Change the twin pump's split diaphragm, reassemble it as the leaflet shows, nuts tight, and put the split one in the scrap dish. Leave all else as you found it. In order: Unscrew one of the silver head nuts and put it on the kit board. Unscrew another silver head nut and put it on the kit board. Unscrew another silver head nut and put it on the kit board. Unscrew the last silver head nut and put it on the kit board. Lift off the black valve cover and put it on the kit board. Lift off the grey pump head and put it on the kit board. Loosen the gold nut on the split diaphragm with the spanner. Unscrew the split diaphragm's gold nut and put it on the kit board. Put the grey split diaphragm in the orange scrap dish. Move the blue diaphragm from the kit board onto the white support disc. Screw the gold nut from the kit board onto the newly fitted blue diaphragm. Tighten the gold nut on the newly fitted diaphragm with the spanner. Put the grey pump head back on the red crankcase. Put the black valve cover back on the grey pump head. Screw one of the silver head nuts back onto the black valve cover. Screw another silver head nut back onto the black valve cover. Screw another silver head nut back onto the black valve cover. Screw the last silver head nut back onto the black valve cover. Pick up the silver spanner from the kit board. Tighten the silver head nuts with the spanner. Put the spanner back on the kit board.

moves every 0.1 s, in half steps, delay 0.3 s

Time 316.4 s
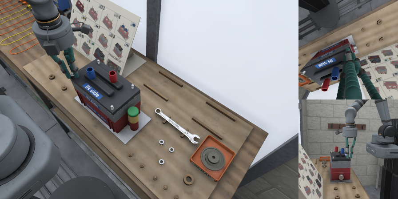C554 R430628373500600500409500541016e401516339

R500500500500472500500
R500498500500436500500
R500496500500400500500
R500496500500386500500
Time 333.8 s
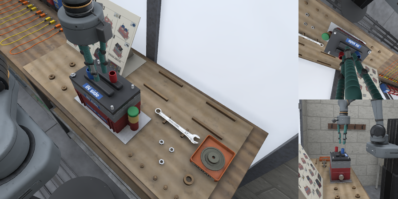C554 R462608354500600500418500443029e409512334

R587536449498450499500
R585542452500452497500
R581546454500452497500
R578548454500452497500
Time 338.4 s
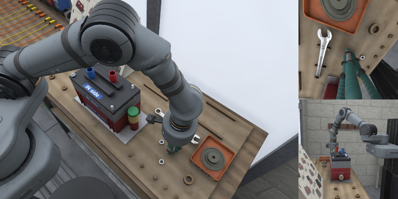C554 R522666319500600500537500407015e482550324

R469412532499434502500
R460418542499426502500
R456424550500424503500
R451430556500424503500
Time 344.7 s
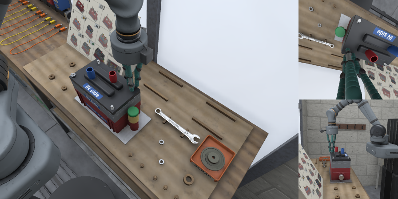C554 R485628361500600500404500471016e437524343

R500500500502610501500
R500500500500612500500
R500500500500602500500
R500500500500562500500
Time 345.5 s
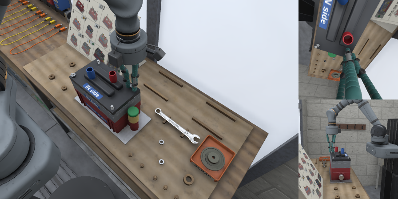C554 R485628361500600500458500591016e437524343

R500498500500474500500
R500496500500438500500
R500496500500402500500e500500500
R503498500500386500500
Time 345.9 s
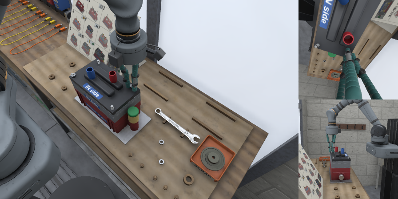C554 R485628361500600500453500588019e437524343

R500498500500384500500
R500500500500382500500
R500500500498380499500
R500500500498382499500
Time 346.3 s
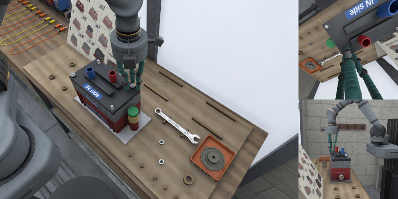C554 R485627361500600500406500535027e437524343

R500500500500384500500
R500500500499384502500e500500500
R500500500500382500500
R500500500500382500500
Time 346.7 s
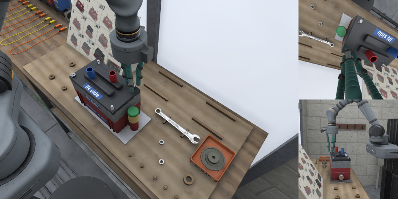C554 R485627361500600500415500447027e437523343

R500500500500384500500
R501500498498382499500
R500500500498382499500
R500500500500382500500
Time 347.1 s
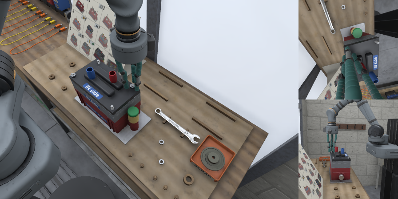C554 R485627361500600500488500401027e438522343

R500502500499382502500e500500500
R500500500500382500500
R500500500500382500500
R500500500498382499500
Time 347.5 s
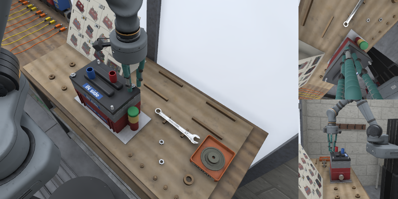C554 R485627361500600500570500429027e438521343

R502500501498382499500
R500500500498382499500
R498500499499388502500
R498502499499414502500
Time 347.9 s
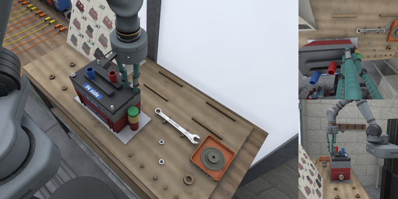C554 R485627361500600500599500511027e439520343

R502504501500446500485
R500504500500470500500
R500502500500490500500e496506502
R500502500500540500500
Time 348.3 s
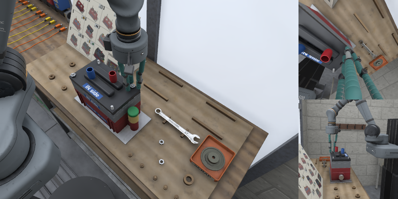C554 R485627361500600500567500574027e440519343

R500500500500590500500
R500500500500612500500
R500500500500614500500
R500500500500614500500
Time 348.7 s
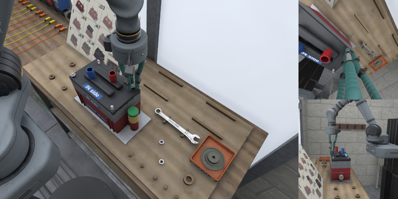C554 R485628361500600500576500565016e440520344

R500500500500614500500
R500500500501614498500
R500500500503616500500
R501500498502614501500
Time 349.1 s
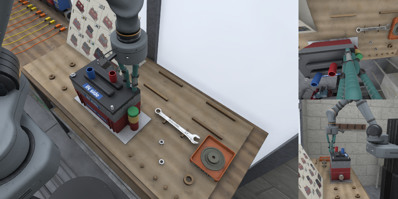C554 R485628361500600500599500484016e439521344

R501500498502614501500
R500500500500614500500e494510500
R500500500500614500500
R500500500501616498500
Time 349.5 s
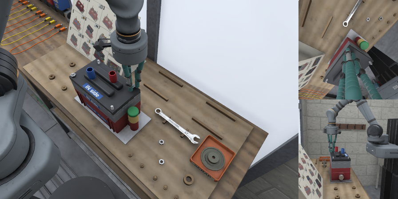C554 R485628361499600500551500414016e439521344

R500500500500614500500
R500500500500612500500
R501500498500614500500
R501500498501616498500
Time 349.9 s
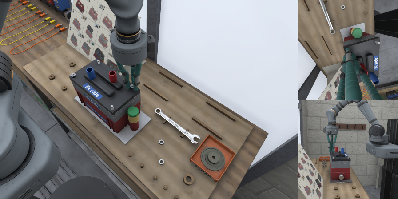C554 R485628361500600500466500406016e438523343

R500500500501614498500
R500500500500614500500
R500500500502614501500
R500500500502614501500e496508499
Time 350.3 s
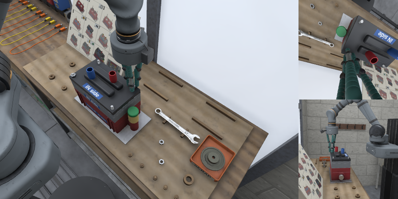C554 R485628361500600500406500465016e437523343

R500500500500616500500
R500500500500616500500
R500500500500606500500
R500500500500566500500
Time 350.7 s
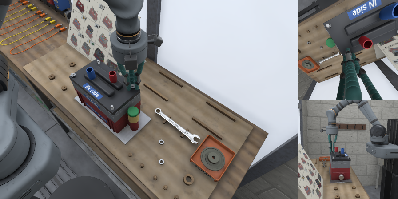C554 R485628361500600500413500549016e437524343

hold
hold
hold
R500498500500490500511
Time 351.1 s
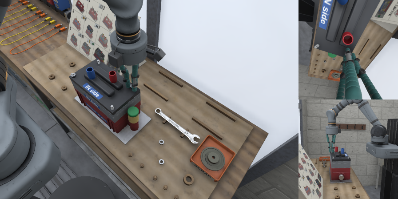C554 R485628361500600500458500591016e437525343

R500498500500474500500
R500496500500438500500
R500496500500402500500
R500498500500386500500
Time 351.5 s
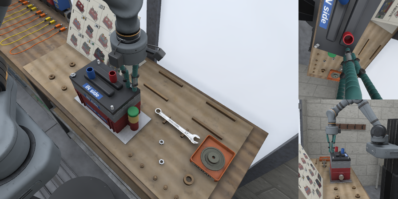C554 R485628361500600500453500588019e437525343

R500500500500382500500
R500500500500382500500e500502500
R503500500500382500500
R500500500498380499500
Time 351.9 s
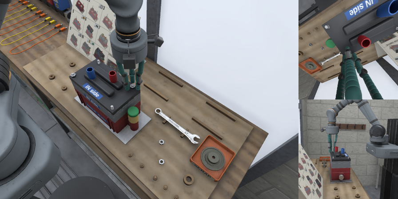C554 R485627361500600500406500534027e437523343

R500500500498382499500
R500500500500382500500
R500500500500382500500
R500500500500382500500
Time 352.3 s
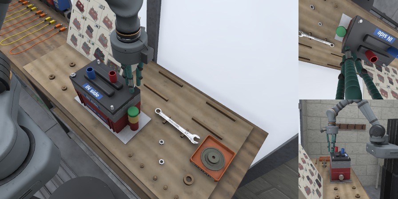C554 R485627361500600500415500448027e437523343

R500500500500384500500
R500500500498380499500e502500501
R501500498498382499500
R498500499499382502500
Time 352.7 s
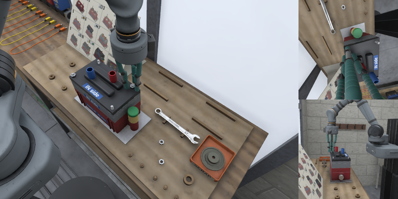C554 R485627361500600500488500401027e438522343

R500500500499384502500
R502500501500384500500
R500500500500382500500
R498500499498382499500e502502501
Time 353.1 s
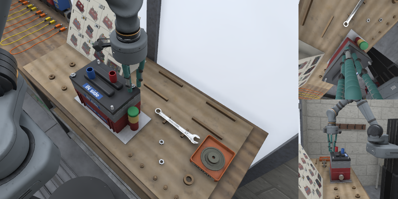C554 R485627361500600500570500429027e438521343

R500500500498382499500
R500500500500382500500
R500500500500388500500
R500502500500416500500
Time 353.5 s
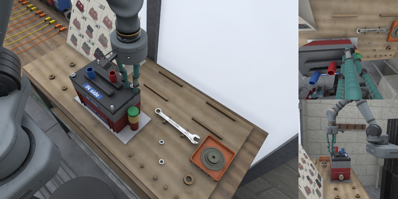C554 R485627360500600500599500510027e439521343

R500504500500446500485
R500504500500468500500
R500502500500490500500
R500500500500542500500
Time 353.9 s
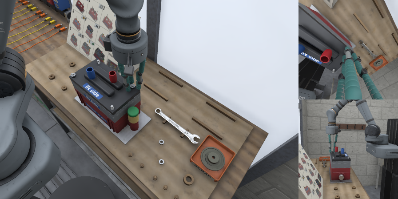C554 R485628361500600500567500574027e439520343

R500500500500590500500
R500500500500610500500
R500500500500614500500e495512503
R501500498502616501500
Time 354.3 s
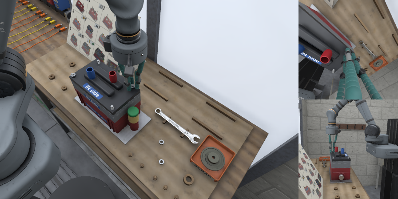C554 R485628361500600500576500564016e440520343

R500500500500614500500
R500500500500614500500
R500500500502614501500
R501500498503616500500
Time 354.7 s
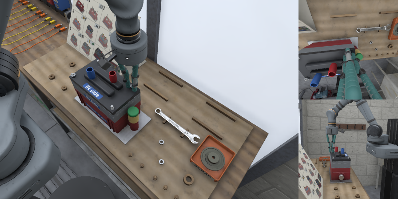C554 R485628361500600500599500483016e439521344

R501500498501616498500
R500500500500614500500
R500500500500614500500
R500500500500614500500
